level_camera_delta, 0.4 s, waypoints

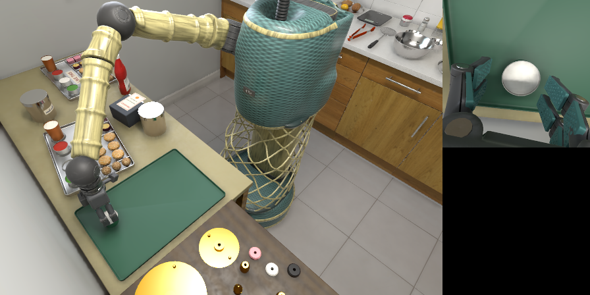R -381 865 471, -1 100 0, 57 0 -82, 77. Base. Camera 938, 2 74 67, 100 -2 0

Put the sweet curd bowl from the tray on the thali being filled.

R505504494499500500500 B500500500
